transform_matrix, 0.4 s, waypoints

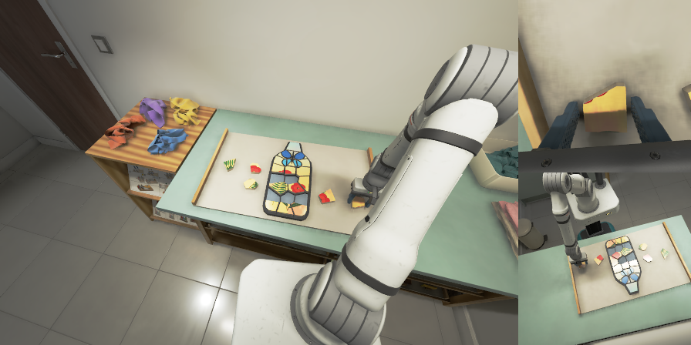R 442 -203 28, 0 -1 -100, 17 99 -1, 59. Base. Camera -1 157 739, 62 5 -79, 9 -100 0
matrix: -0.985 0.172 0.000 0.442 0.172 0.985 -0.006 -0.203 -0.001 -0.006 -1.000 0.028; gripper: 0.059
base: 0.000 0.000 0.000

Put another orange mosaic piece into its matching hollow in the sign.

matrix: -0.986 0.169 0.000 0.442 0.169 0.986 -0.006 -0.203 -0.001 -0.006 -1.000 0.028; gripper: 0.030
